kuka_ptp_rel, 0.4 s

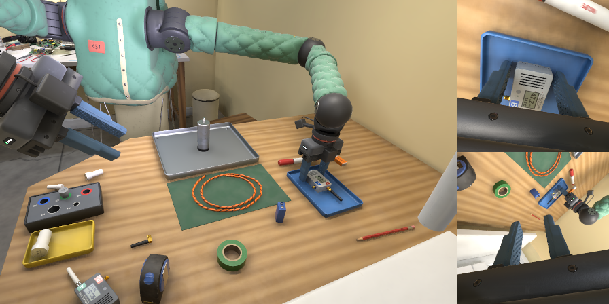R joints 107 4 -106 61 -23 67 143, 855 279 276, -33 64 -69, -90 1 44, 30. L joints -35 85 31 105 85 -87 35, 584 717 20, 0 0 -100, -39 92 0, 56. Torso joints 532. Camera 1177 433 486, -83 4 -56, 1 100 7

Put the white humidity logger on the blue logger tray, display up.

L: PTP_REL {A1 0.34, A2 -0.02, A3 0.27, A4 -0.02, A5 0.13, A6 -0.60, A7 -0.06}
